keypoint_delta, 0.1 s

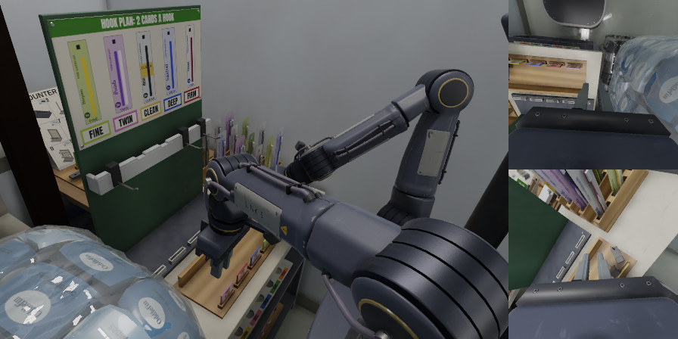R 89 553 761, -42 76 50, 91 37 20, 14. L -29 499 420, -8 100 4, -50 0 -87, 17. Base. Camera 721, 4 54 84, 100 -8 0

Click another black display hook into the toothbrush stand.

R512519504521519490520501506 L500500500 B500500500
